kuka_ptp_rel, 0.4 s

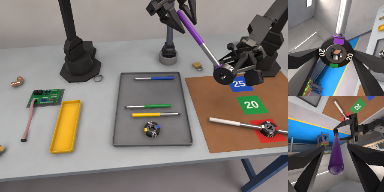R joints 62 10 60 -11 61 24, 343 -6 385, 50 58 -64, -67 73 14, 48. L joints 46 0 121 9 -32 126, 432 105 274, 75 -66 1, -45 -52 -72, 59. Camera 839 -132 647, -67 -1 -75, 2 100 -2

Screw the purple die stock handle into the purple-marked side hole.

R: PTP_REL {A1 0.00, A2 0.00, A3 0.00, A4 0.71, A5 -0.28, A6 -49.28}
L: GRIP(49.4)
